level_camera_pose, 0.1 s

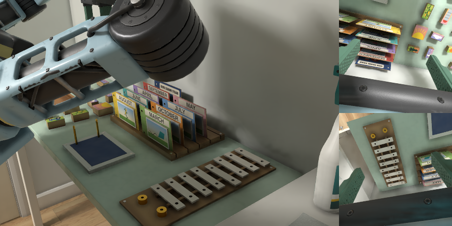R -97 148 703, 0 100 0, -56 0 83, 110. L -214 187 1080, 0 100 -1, -59 1 81, 109. Base. Camera 1278, -2 39 92, 100 5 0
R476537426500600500444500583110 L447547520500600499441501581109 B500500500

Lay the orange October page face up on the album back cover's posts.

R473544428500600500454500589110 L450549518500600497434502575069
